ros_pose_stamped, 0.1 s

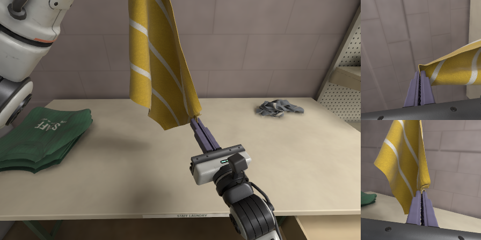R 566 -44 1059, 93 33 14, 33 -94 0, 3. L 642 69 1422, 97 16 -17, -17 0 -98, 2. Base. Head 0 34. Camera 159 0 1346, 83 0 -56, 0 -100 0
right_pose: {position: {x: 0.5665, y: -0.0438, z: 1.0588}, orientation: {x: -0.645, y: -0.111, z: -0.745, w: 0.127}}
right_gripper: {position: 0.0029}
left_pose: {position: {x: 0.6416, y: 0.0688, z: 1.4219}, orientation: {x: -0.577, y: 0.504, z: -0.410, w: 0.496}}
left_gripper: {position: 0.0021}
base: {forward: 0.0000, left: 0.0000, turn_left: 0.000}
head: {pan: 0.000, tilt: 0.592}

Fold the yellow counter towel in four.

right_pose: {position: {x: 0.5664, y: -0.0439, z: 1.0586}, orientation: {x: -0.645, y: -0.111, z: -0.745, w: 0.127}}
right_gripper: {position: 0.0043}
left_pose: {position: {x: 0.6413, y: 0.0687, z: 1.4221}, orientation: {x: -0.576, y: 0.504, z: -0.410, w: 0.496}}
left_gripper: {position: 0.0040}
base: {forward: 0.0001, left: 0.0000, turn_left: 0.000}
